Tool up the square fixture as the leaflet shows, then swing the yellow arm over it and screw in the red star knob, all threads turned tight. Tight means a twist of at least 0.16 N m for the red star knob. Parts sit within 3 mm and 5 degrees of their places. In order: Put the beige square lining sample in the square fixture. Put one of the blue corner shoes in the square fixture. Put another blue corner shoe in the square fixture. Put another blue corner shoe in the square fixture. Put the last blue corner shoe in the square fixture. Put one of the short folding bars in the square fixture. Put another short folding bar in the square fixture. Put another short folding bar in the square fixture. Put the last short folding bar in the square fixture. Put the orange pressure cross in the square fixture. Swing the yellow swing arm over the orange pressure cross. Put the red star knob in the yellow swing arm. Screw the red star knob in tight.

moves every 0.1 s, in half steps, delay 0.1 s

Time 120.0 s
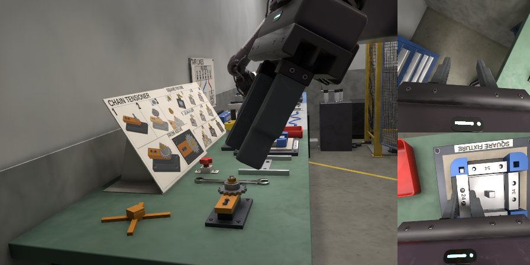C511 R566566576537592488469500405020e579451545 L509520321450587497493500600048e590406296

R503522499
R504522497
R504520497
R504528497
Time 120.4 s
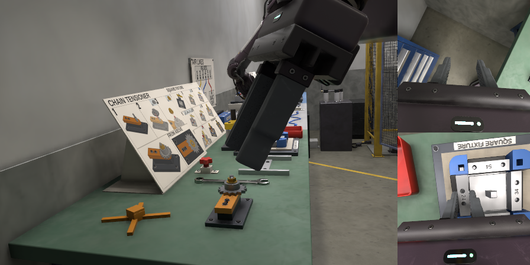C511 R566568576537592489469501405020e577452545 L509520320450587497493500600048e590406296

R504532497
R504532497
R503530499
hold
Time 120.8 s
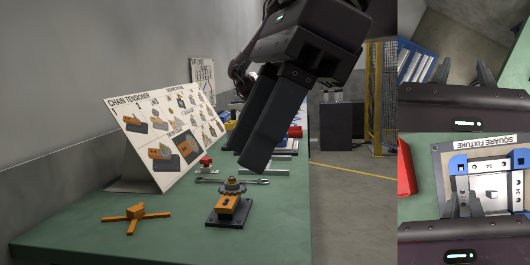C511 R566569576537592489469501405020e576453545 L509521320450587497493499600048e589406296

hold
R504522497
R504514497
R504504497
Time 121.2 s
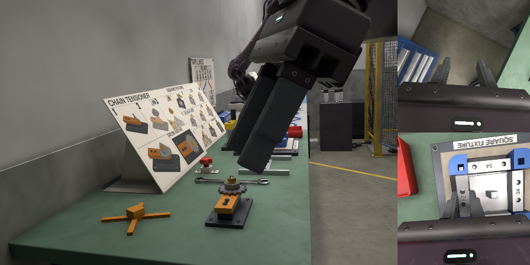C511 R566569576537592489469501405019e576453545 L509521320450587497493500600048e589406296

R504492497
R504480497
R504472497
R502474497
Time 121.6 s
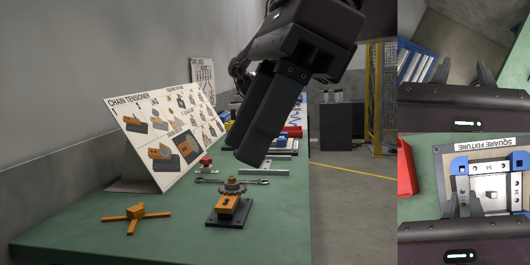C511 R566566576536593488469500405019e580450545 L509520321450587497493500600048e590406296

R502480497
hold
hold
hold
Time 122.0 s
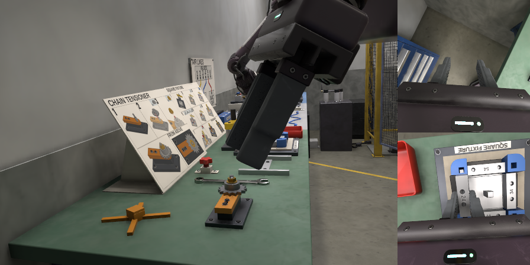C511 R566564576536593488469500405019e581450545 L508520321450587497493500600048e590406296

R503498499
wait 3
R504498497
hold
hold
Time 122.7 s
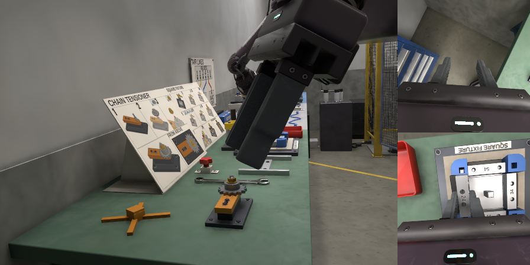C511 R567564576536593488469500405019e581450545 L509520321450587497493500600048e590406296

hold
R501498498501500503500
R501500498503500506500
R501504498505502512500
R501508498505502516500
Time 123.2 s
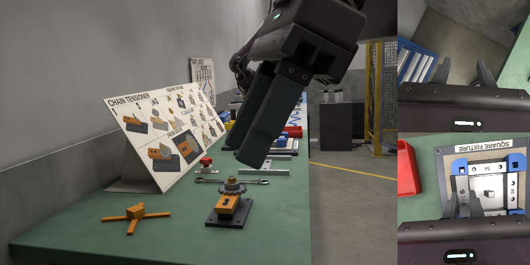C511 R566564576532594490469500405019e584448546 L508520321450587497493500600048e590406296

R503506499506500515500
R501506498505500512500
R500510500502500508500
R500516500
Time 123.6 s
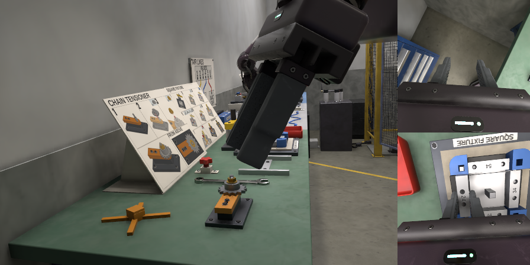C511 R567567577523597493469500405019e589446545 L509520321450587497493500600048e590406296

R501518498
R501520498
R503524499
R505524498
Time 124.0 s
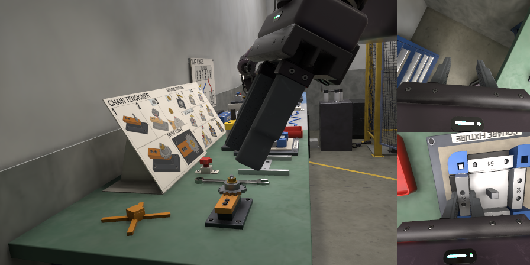C511 R566570577521598494469500405020e586447546 L509520320450587497493500600048e590406296

R508526498
R508524498
R506514497
hold
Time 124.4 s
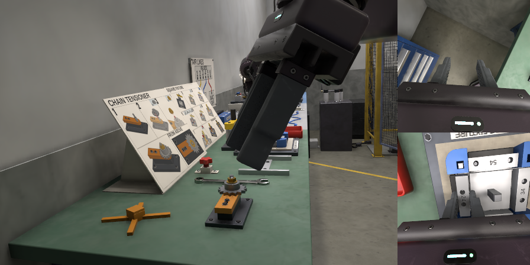C511 R566573577521598494469501405020e585448546 L509520320450587497493500600048e590406296

hold
hold
R506504497
R506494497
R506484497
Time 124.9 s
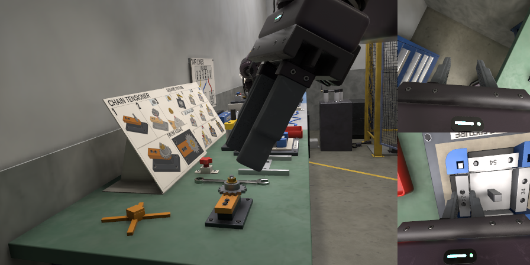C511 R566573577521597493469500405019e586448546 L508520321450587497493500600048e590406296

R506472497499502497500
R506462497
R506462497
R504474497e516500500
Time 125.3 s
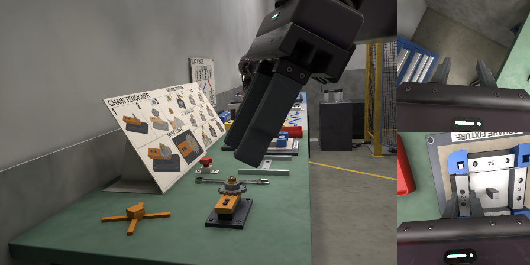C511 R566567576522597493468500405019e589445545 L509520321450587497493500600048e590406296

R500484500
R499492502
hold
hold
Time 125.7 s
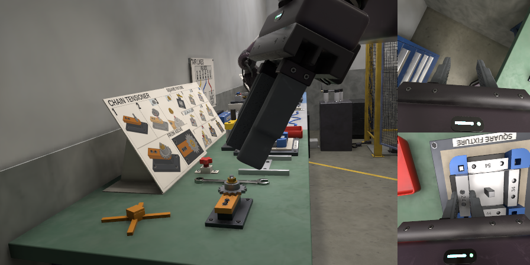C511 R566565577522597493468500405019e591445545 L509520321450587497493500600048e590406296

hold
R504498497503500504500
R501498498503498506500
R501500498505498512500
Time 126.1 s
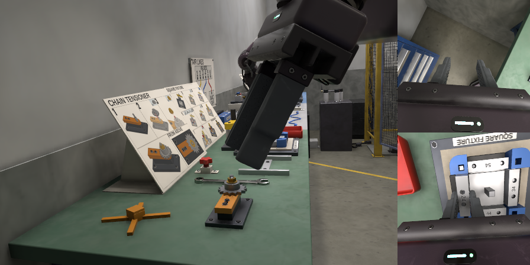C511 R566565577520598494469501405019e593445545 L509520321450587497493500600048e590406296

R501502498507498516500
R501502498507498516500
R499502497505498512500
R499508497502498508500
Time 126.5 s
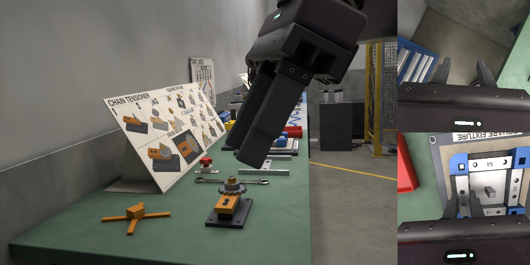C511 R566566577511599499470502405019e599442544 L509520321450587497493500600048e590406296

R501514498
R500518500
R502524501
R503526499
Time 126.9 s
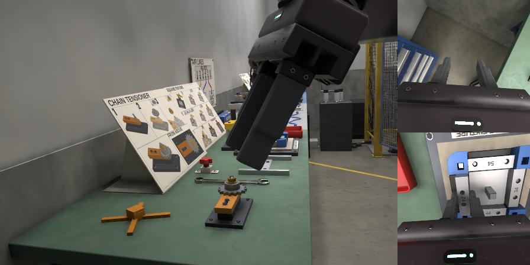C511 R566568576510599498470502405020e596444544 L509520320450587497493500600048e590406296

R504530500
R504530500
R504518497
R504508497
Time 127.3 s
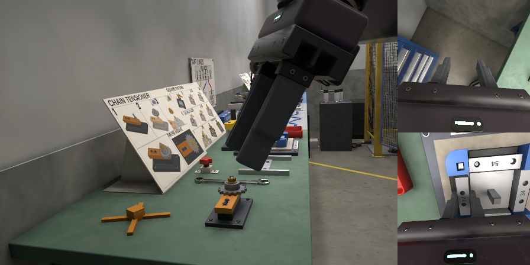C511 R566573577508600499471502404020e595445545 L509520321450587497493500600048e590406296

hold
hold
hold
R501504498499500497510
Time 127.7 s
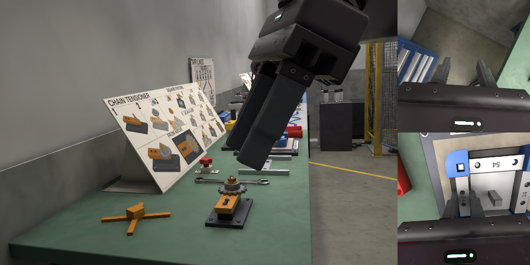C511 R566573577508600500470502404019e595445545 L509520321450587497493500600048e590406296

R501504498499500497507
hold
hold
hold
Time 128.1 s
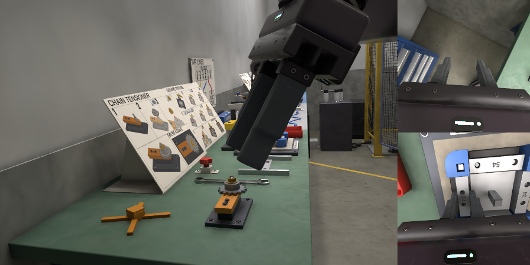C511 R566574577508600499470502405024e594445545 L509520321450587497493500600048e590406296

hold
R503500499
R503490499
R503478499
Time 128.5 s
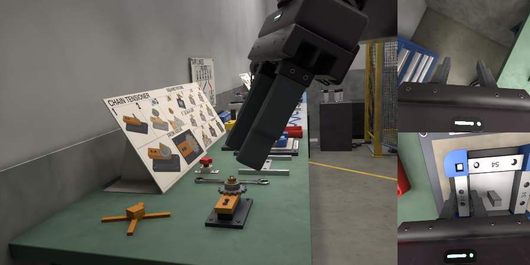C511 R566574576509600499471502404026e594445545 L509520321450587497493500600048e590406296

R501456498500498500500
R497438489500492500500
R482436467503476499500
R466442447506456497503
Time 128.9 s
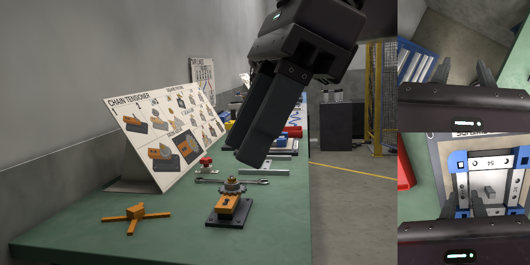C511 R565563575509600500475502403026e602440543 L509520321450587497493500600048e590406296

R454462435514444499500
R447484431523438504500e509492496
R443494430529436509500e506494497
R442496431532436513505e500498500
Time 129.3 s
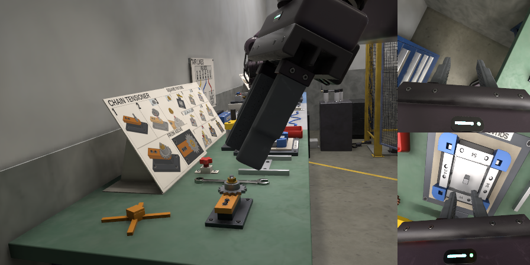C511 R553557561504598517519516403027e604437542 L508520321450587497493500600048e590406296

R443496430532438513500
R440496428529438514500
R442496427522438510500
R443496425516440504500
